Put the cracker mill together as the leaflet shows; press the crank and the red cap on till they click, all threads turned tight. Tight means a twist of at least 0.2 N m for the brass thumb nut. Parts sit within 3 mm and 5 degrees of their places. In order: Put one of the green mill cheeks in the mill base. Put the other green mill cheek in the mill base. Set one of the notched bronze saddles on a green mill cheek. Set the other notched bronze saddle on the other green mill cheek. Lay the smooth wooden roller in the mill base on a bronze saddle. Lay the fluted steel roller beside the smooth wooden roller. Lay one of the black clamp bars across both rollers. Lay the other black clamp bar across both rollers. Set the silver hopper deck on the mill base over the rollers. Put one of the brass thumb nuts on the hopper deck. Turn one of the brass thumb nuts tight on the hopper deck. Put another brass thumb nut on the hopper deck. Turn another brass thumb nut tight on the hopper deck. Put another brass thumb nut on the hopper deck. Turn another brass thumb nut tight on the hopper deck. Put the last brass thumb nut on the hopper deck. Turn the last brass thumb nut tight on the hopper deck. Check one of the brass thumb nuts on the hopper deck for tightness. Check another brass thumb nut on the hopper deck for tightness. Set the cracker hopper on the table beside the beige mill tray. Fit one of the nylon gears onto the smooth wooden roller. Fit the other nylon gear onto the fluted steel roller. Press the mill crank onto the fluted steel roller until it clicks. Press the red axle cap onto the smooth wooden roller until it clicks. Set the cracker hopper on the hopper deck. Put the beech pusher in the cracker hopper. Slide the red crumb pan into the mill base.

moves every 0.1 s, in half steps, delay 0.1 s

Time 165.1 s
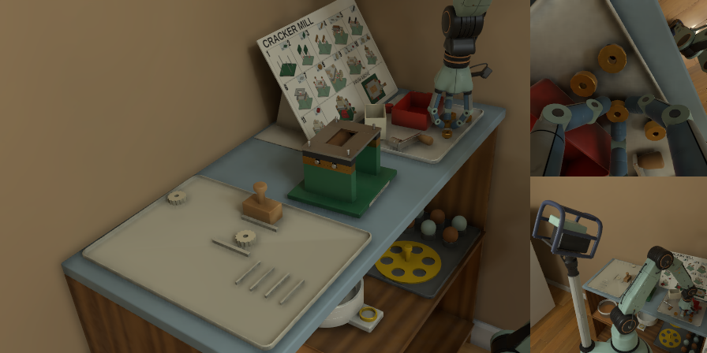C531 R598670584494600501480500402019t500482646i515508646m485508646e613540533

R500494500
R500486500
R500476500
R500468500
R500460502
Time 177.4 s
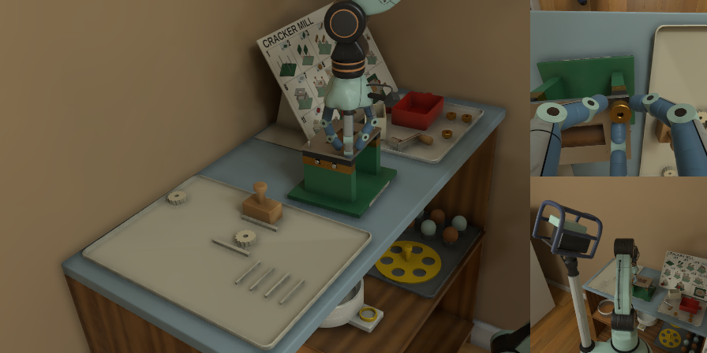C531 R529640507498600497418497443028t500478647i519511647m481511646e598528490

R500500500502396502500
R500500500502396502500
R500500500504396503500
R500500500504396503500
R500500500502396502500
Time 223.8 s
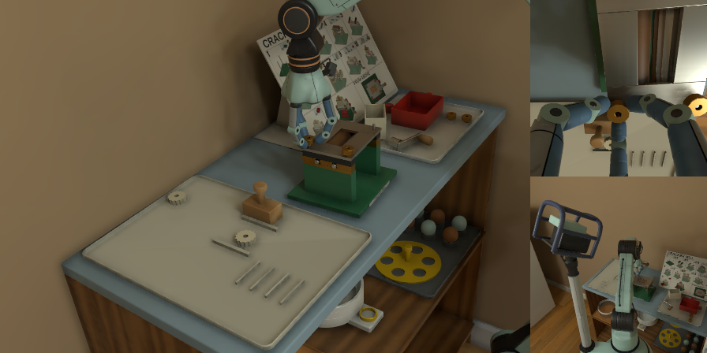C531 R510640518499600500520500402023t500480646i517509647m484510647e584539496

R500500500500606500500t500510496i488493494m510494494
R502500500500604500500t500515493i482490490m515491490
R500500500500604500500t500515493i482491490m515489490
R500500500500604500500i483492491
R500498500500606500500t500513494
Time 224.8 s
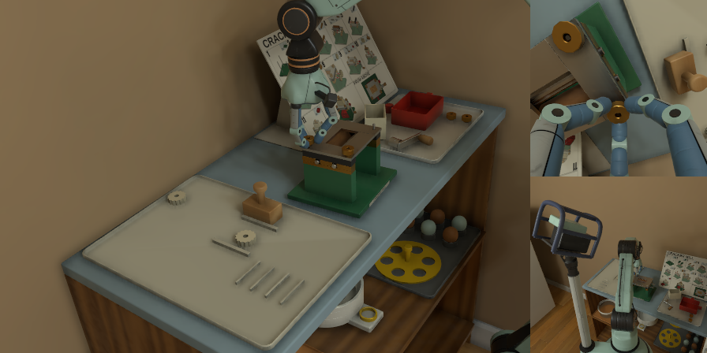C531 R510640519500600500401500514018t500483646i515507646m485510646e584539496

R502500500500604500500i482493491m515488491
R502498500500606500500
R502498500500606500500
R502500500500606500500
R502500500500606500500
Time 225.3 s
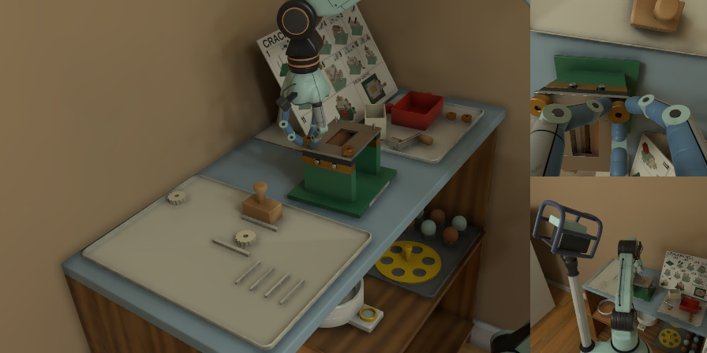C531 R510640519500600500457500590018t500483646i515508646m485510646e584539496

R502498500500606500500
R502498498500604500500
R502500498500606500500
R502500498500606498500
R502498498500606498500
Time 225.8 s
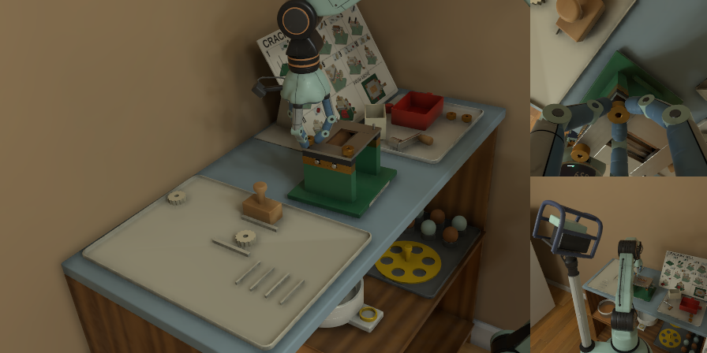C531 R510640519499600499553501585018t500483646i515508646m485510646e584539496

R502498498500606500500
R502500498500604500500
R502500498500602500500i482493490m514487490
R501498496500598500500
R501498496500562500500
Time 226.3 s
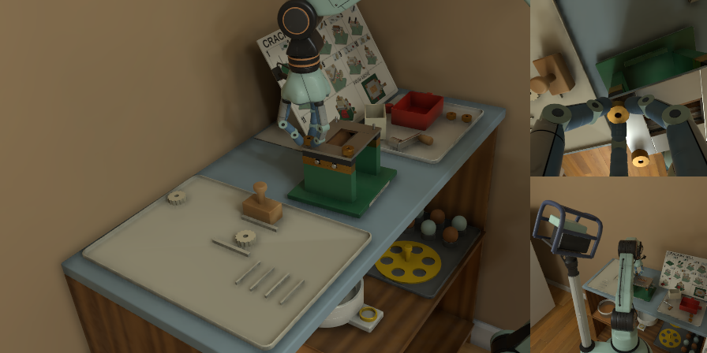C531 R510640519499600499600501493018t500483646i514508646m485509646e584539496

hold
hold
hold
R500500498500500500500
hold
hold
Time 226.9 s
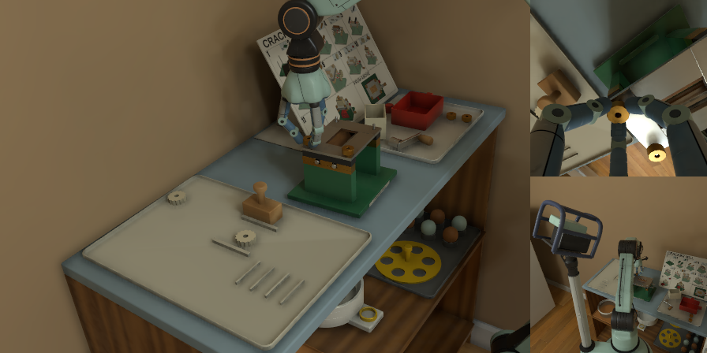C531 R510640519499600499598501483018t500483646i514508646m485509646e584539496

hold
Rt500508497i489496495m509493495
Rt500501499i498499499m502499499
Rt500498500i501501500m499501500
Rt500498500i502501500m498501500
hold
R500500500
R500500500500482500500
R500500498500442500500
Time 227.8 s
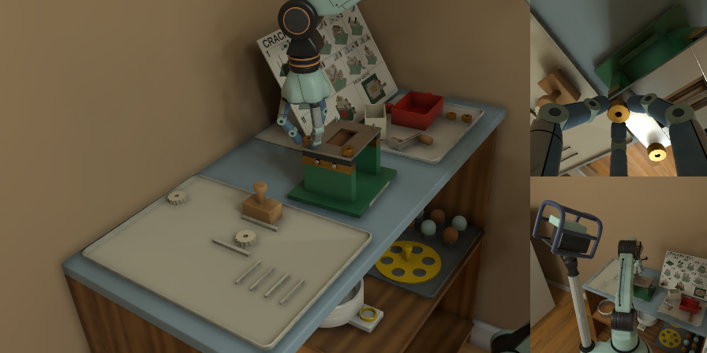C531 R510640519499600499599501485024t500480646i517509646m483510646e584539496

R500500498500408500500
R500500500500396500500
R500500500500398500500
R500500500500394500500
R500500500500394500500
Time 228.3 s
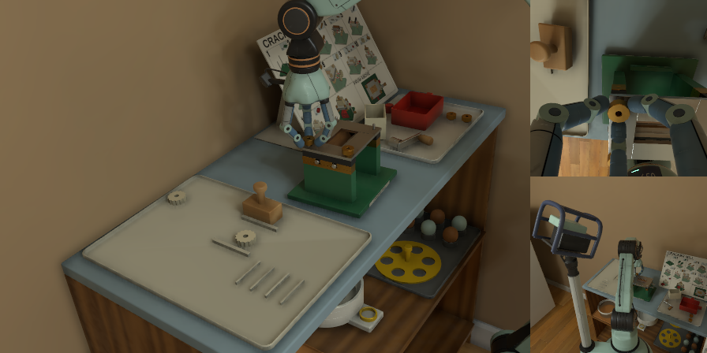C531 R510640519500600500575500566024t500480646i517510646m483510646e584539496

R500500500500396500500
R500500500500394500500
R500500500500394500500i499499499
R500500500500396500500
R500500500498396500500
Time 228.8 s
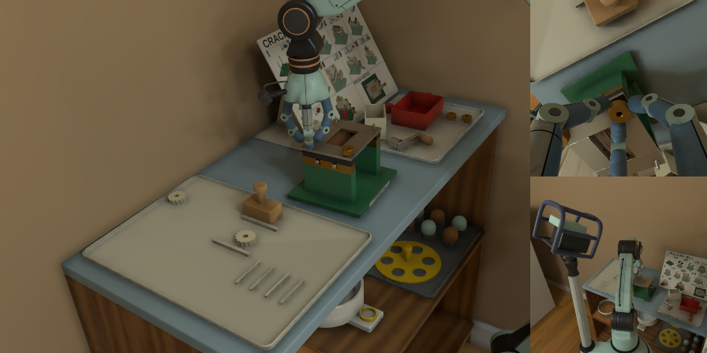C531 R510640519500600500494500600024t500480646i517510646m483510646e584539496

R500500500498396500500
R500500500500396500500
R500498500500396500500
R500500498500396500500
R500500500500394500500
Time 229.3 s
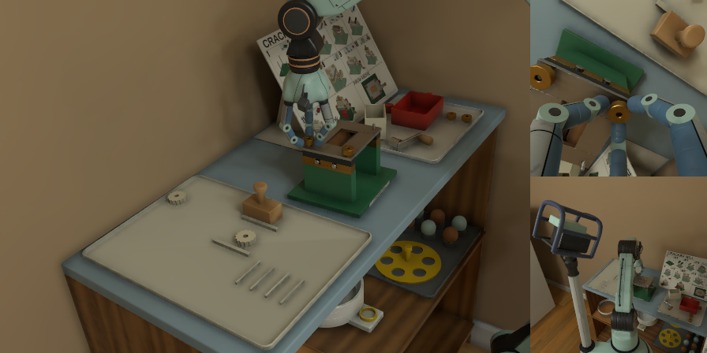C531 R510640519499600500408500540024t500480646i517510646m482510646e584539496

R500500500500396500500
R500500500500396500500
R500500500500394500500i501501501
R500500500500396500500
R500500500500396500500
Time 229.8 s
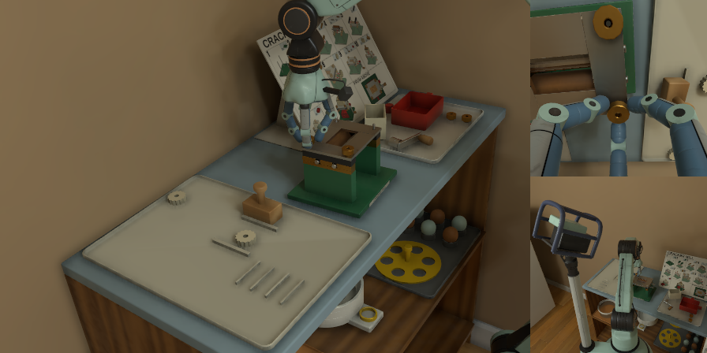C531 R510640519499600500416499445024t500480646i517510646m482510646e584539496

R500500500500394500500t500499500i501500500m499500500
R500500500500396500500
R500500500500394500500i501500500
R500500500500394500500m500501500
R500500500500396500500
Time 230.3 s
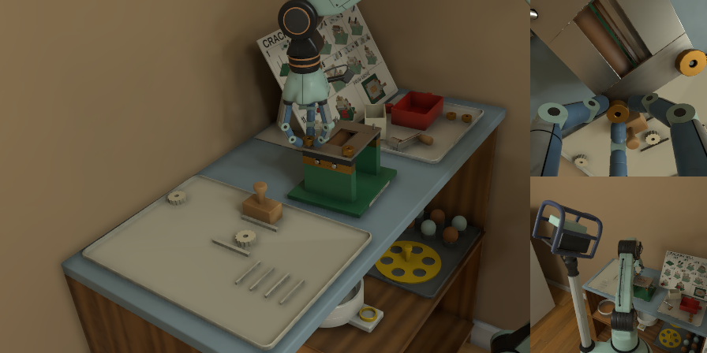C531 R510640519499600499501499400026t500479646i518510646m481510646e584539496

R500500500500394500500
R500500500500396500500t500499500
R500500500500398500500
R500500500500412500500
R500500500500454500500
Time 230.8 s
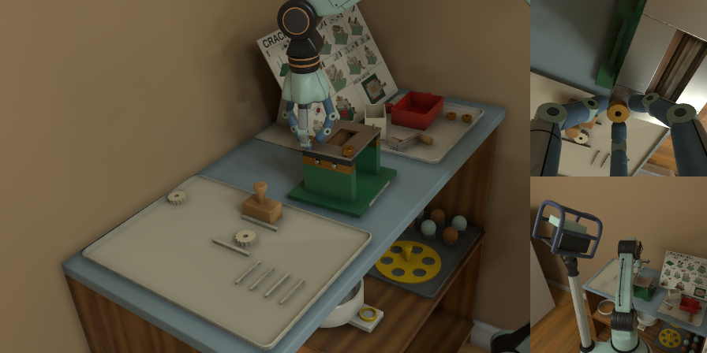C531 R510640519500600499579500439027t500478646i518510646m482511646e584539496

Rm499500500
hold
hold
Rt500504500i496498500m504498500
hold
Rt500504500i496498500m504498500
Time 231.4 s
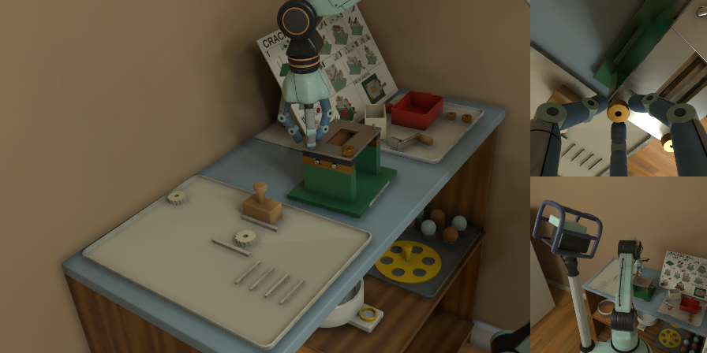C531 R510640519500600500590500456024t500480646i517510647m482510647e584539496

Rt500499500i501500500m504497500
Rt500501499i498499499m502499499
Rt500507497i491494495m508495495
Rt500511496i486492493m512493493
hold
R500498500500516500500
R500498500500556500500m511493494
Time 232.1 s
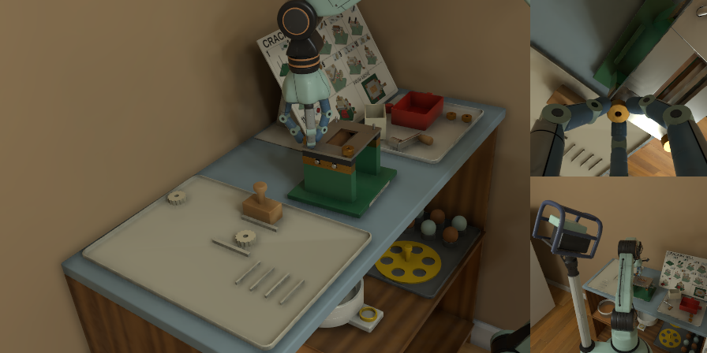C531 R510640519500600500588500452018t500482646i515509646m486509646e584539496

R500498500500590500500
R500498500502604500500i487492493m512492493
R500498500502606500500t500511495i485491492m513491492
R500498500500606500500t500513494i484491491m515490491
R500498500500604500500i483490490
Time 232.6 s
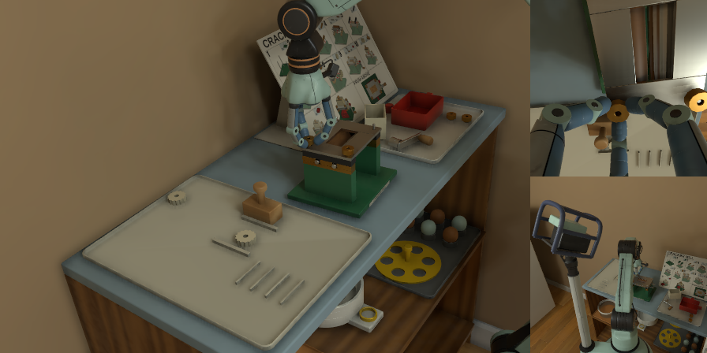C531 R510640518500600500513500401018t500482646i514509646m486509646e584539496

R500498500500604500500
R500498500500604500500m516490491
R502498500500604500500
R502498500500602498500
R502498500500604498500
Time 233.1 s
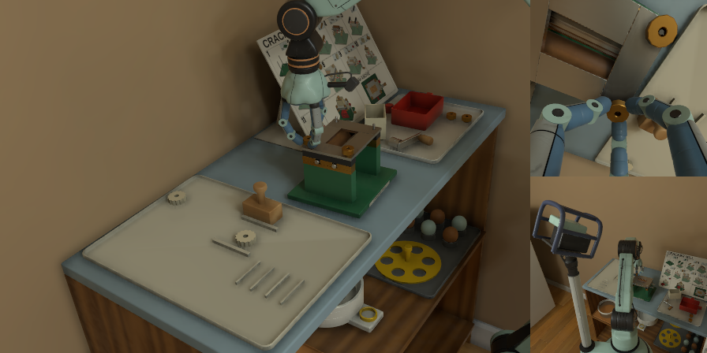C531 R510640519500600500424500436018t500482646i514509646m486509646e584539496

R502498500500604500500
R502498500502608500500
R502498498502606500500
R502498498500604500500m515488490
R502498498500604500500
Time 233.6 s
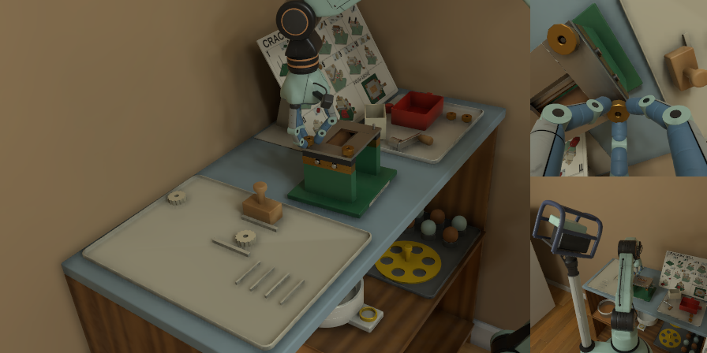C531 R510640519500600500404500530018t500483646i514509646m486509646e584539496

R500498498500604500500
R500498498500604500500
R502498498500604500500
R500498498500604500500
R500498498500606500500
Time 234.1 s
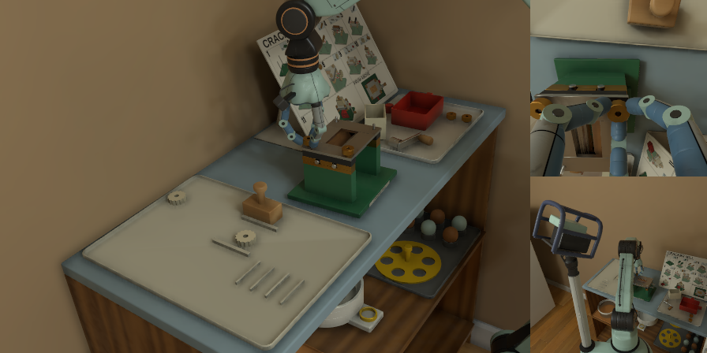C531 R510640519501600499464501593018t500483646i514509646m486509646e584540496

R500498498502604500500
R500498498502604500500
R500498498500606500500
R500498498500604500500
R500498498502604500500
